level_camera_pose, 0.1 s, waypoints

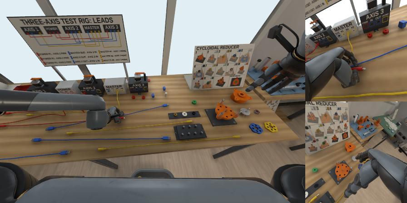R 405 274 290, -25 97 -1, 89 23 40, 96, tips 17 -13 122, 29 106 123, 6 107 125, -18 107 121. L -200 550 307, 24 97 4, 39 -6 -92, 0, tips 16 -35 107, 25 -55 109, 6 -44 67, -13 -40 59. Base. Camera 559, 0 78 62, 100 0 0
R601568323475597499589523540096t500500500i500500500m500500500r500500500 L450638327524597504539494408000t500500500i500500500m500500500r500500500 B500500500

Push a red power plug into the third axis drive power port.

R601569322475597499589523540096 L451630327525597504540494409000t502496498i499505497m500500497r500499498 B500500499
